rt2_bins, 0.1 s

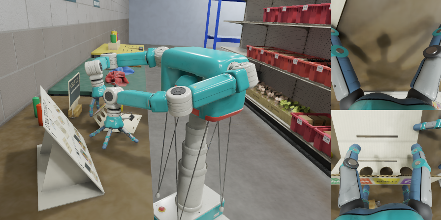R 441 -231 75, -16 14 -98, 99 5 -15, 126, tips 0 -73 123, 73 0 123, 0 72 123, -73 0 123. L 499 -27 -3, 8 7 -99, -67 74 0, 126, tips 0 105 99, 105 0 98, 0 -104 100, -104 0 100. Base. Camera 949 862 523, -60 -72 -35, -78 62 5

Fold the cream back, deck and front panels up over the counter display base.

0 126 130 125 130 129 128 0 128 128 128 128 128 128 128 128 128 128 128 128 128 128 128 128 128 128 0 128 128 128 128 128 128 128 128 128 128 128 128 128 128 128
